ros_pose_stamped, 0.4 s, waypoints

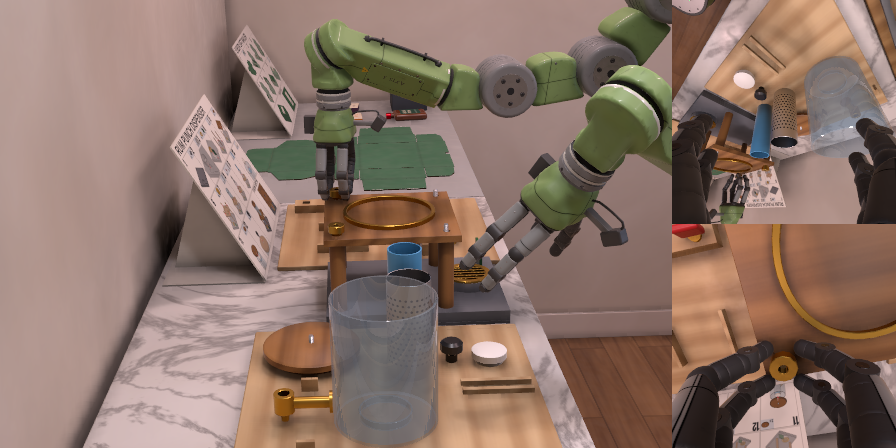R 652 -248 174, 1 1 -100, 34 94 1, 18, tips 18 -17 147, 18 17 147, -18 17 147, -18 -17 146. L 513 273 242, 33 -47 -82, 82 57 0, 126, tips 18 74 146, 18 -74 147, -18 -74 147, -18 74 146. Base. Camera 904 1312 697, -15 -93 -35, -98 17 -4
right_pose: {position: {x: 0.6525, y: -0.2477, z: 0.1743}, orientation: {x: 0.170, y: 0.985, z: 0.004, w: 0.002}}
right_gripper: {position: 0.0178}
right_thumb: {thumb_x: 0.0181, thumb_y: -0.0168, thumb_z: 0.1468}
right_index: {index_x: 0.0184, index_y: 0.0170, index_z: 0.1466}
right_middle: {middle_x: -0.0184, middle_y: 0.0167, middle_z: 0.1466}
right_ring: {ring_x: -0.0184, ring_y: -0.0166, ring_z: 0.1464}
left_pose: {position: {x: 0.5129, y: 0.2728, z: 0.2420}, orientation: {x: 0.443, y: 0.845, z: -0.139, w: 0.266}}
left_gripper: {position: 0.1261}
left_thumb: {thumb_x: 0.0183, thumb_y: 0.0740, thumb_z: 0.1462}
left_index: {index_x: 0.0184, index_y: -0.0741, index_z: 0.1468}
left_middle: {middle_x: -0.0184, middle_y: -0.0740, middle_z: 0.1468}
left_ring: {ring_x: -0.0184, ring_y: 0.0737, ring_z: 0.1465}
base: {forward: 0.0000, left: 0.0000, turn_left: 0.000}

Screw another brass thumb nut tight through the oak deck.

right_pose: {position: {x: 0.6523, y: -0.2476, z: 0.1744}, orientation: {x: -0.298, y: 0.954, z: 0.002, w: 0.002}}
right_gripper: {position: 0.0174}
right_thumb: {thumb_x: 0.0182, thumb_y: -0.0169, thumb_z: 0.1468}
right_index: {index_x: 0.0184, index_y: 0.0167, index_z: 0.1465}
right_middle: {middle_x: -0.0184, middle_y: 0.0173, middle_z: 0.1462}
right_ring: {ring_x: -0.0184, ring_y: -0.0164, ring_z: 0.1462}
left_pose: {position: {x: 0.5127, y: 0.2728, z: 0.2421}, orientation: {x: 0.443, y: 0.845, z: -0.139, w: 0.266}}
left_thumb: {thumb_x: 0.0183, thumb_y: 0.0731, thumb_z: 0.1467}
left_index: {index_x: 0.0184, index_y: -0.0740, index_z: 0.1470}
left_middle: {middle_x: -0.0184, middle_y: -0.0739, middle_z: 0.1469}
left_ring: {ring_x: -0.0184, ring_y: 0.0738, ring_z: 0.1465}
base: {forward: 0.0000, left: 0.0001, turn_left: 0.000}
